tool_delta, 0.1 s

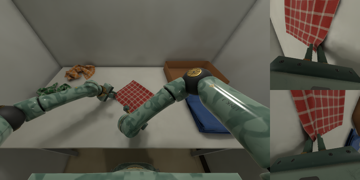R 55 526 227, 37 81 46, 55 -59 59, 16. L -153 525 415, 41 80 44, -53 60 -60, 16. Base. Head 0 49. Camera 552, 0 75 66, 100 0 0

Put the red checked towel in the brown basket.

R500500500500500500500 L500500500500500500500
